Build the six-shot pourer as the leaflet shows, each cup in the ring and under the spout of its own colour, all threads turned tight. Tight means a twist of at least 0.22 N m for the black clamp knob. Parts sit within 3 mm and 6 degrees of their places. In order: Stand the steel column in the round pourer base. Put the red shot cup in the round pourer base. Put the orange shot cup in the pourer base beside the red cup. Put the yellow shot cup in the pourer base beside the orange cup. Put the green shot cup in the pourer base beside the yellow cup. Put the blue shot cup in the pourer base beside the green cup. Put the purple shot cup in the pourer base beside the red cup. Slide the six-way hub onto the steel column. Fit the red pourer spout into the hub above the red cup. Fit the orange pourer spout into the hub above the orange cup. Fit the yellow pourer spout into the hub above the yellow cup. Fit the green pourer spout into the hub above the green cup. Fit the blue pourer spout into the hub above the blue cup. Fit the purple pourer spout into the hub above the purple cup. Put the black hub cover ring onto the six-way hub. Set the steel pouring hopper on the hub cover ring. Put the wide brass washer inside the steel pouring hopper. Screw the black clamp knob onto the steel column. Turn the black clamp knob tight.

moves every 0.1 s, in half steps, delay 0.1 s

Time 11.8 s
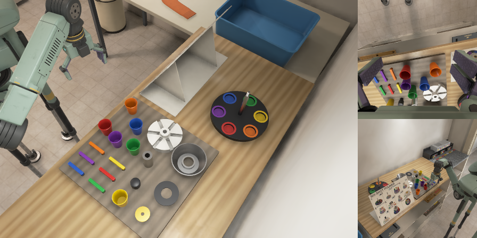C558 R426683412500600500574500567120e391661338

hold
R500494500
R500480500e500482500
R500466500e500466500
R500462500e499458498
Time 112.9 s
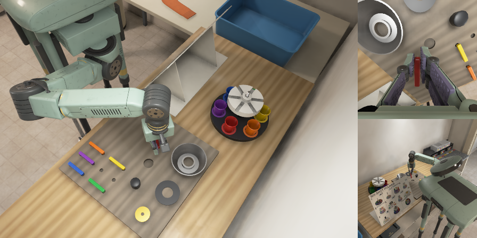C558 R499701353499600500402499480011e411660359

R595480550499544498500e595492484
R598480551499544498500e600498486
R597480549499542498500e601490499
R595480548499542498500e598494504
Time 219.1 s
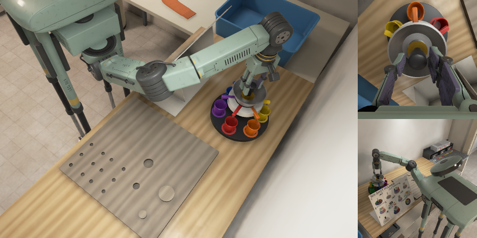C558 R570686401500600500414500448045e489659379

R498500501500390500500
R500500500500388500500
R500500500500386500500
R500500500500388500500
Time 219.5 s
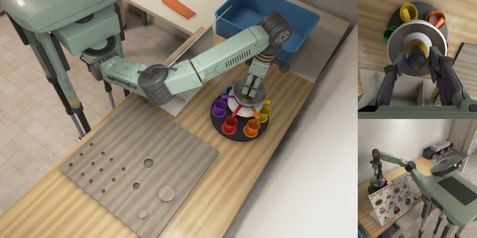C558 R570686401500600500478500402045e491661378

R500500500500388500500
R500500500500388500500
R500502500500388500500
R500502500500388500500
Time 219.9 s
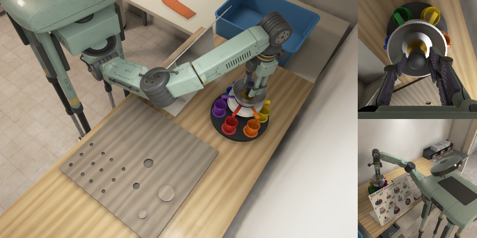C558 R570686401500600500555500417045e492664378

R499500498498390501500
R499498498498388501500e501500502
R500500500500390500500
R500500500501390502500e498498501
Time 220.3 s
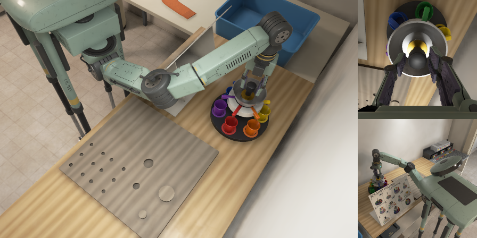C558 R570686401500600500598500481045e492665378

R500500500501386502500
R502500499500388500500e500498500
R502500499500388500500
R500500500500390500500e498498501
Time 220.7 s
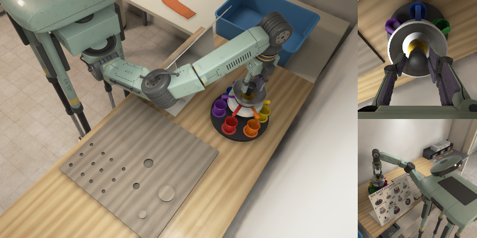C558 R570686400500600500581500559045e493665378

R500500500500408500500
R500500500500430500500
R500500500500460500500
hold
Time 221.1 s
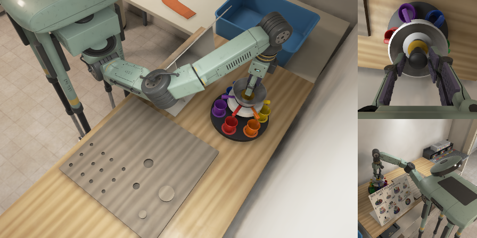C558 R570686401500600500541500591045e493666378

R502500499500498500500
R500500500500500500478
R500500500
hold
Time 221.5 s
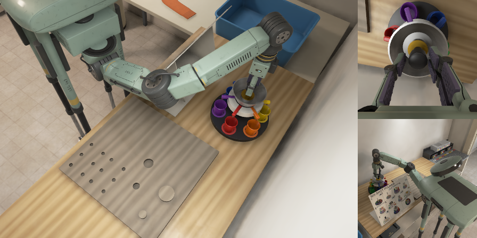C558 R570686401500600500540500592045e493666378

hold
hold
hold
hold
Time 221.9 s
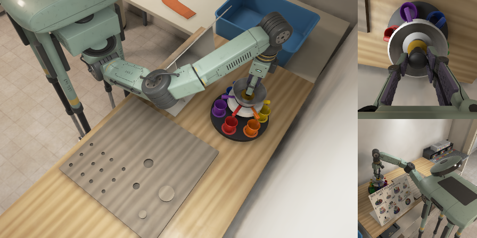C558 R570686401500600500540500592033e493666378

hold
hold
R499500498500518500500
R499500498500542500500
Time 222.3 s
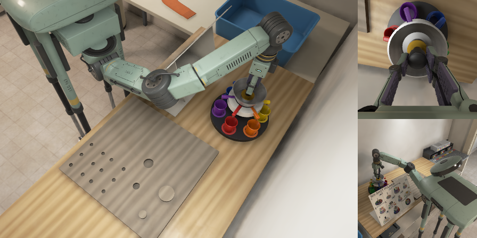C558 R570686401500600500544500590033e493665378

R499500498500572500500
R499500498500598500500
R497500499500610500500
R497500499500614500500
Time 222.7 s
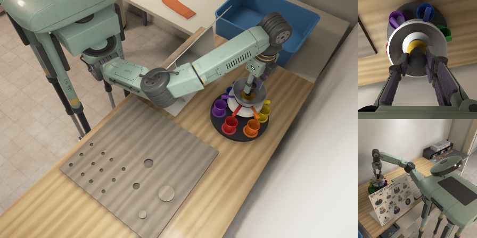C558 R570686401500600500589500546033e491663378

R497500499500610500500
R499500498500614500500e488478503
R500500500500614500500
R500500500498612501500
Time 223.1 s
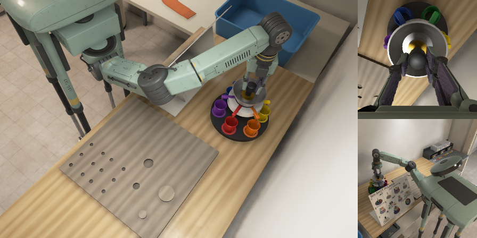C558 R570686401500600500591500459033e490660379

R500500500498612501500
R500500500498614501500
R500500500499610498500
R500500500499612498500
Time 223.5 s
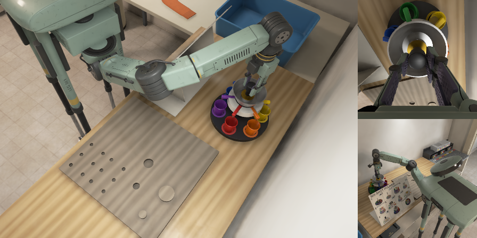C558 R570686401500600500543500410033e488656380

R502500499499614498500
R502500499498614501500e500496504
R502500499498614501500
R502500499498612501500e501498502
